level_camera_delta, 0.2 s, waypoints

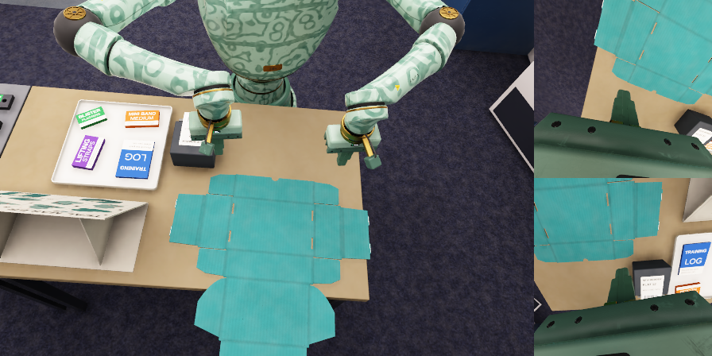R -67 779 485, 1 100 0, -100 1 -10, 0. L 232 782 467, 1 100 1, -100 1 -9, 0. Base. Camera 1745, 6 88 46, 100 -6 0

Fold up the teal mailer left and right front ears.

R500522500500500500501 L500522500500500500500
